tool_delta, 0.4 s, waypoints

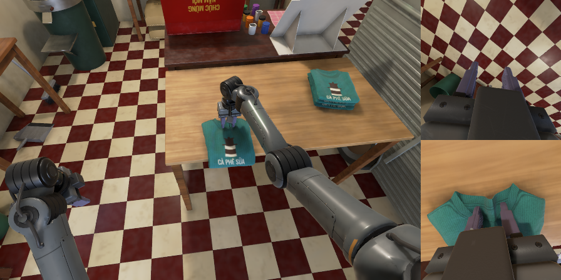R 79 707 567, 0 100 0, 99 0 12, 36. L -400 604 208, -9 99 14, 53 17 -83, 48. Base. Head -32 56. Camera 1506, 0 83 56, 100 0 0

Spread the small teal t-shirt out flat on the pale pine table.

R499500503500500500493 L500500500 B500500500
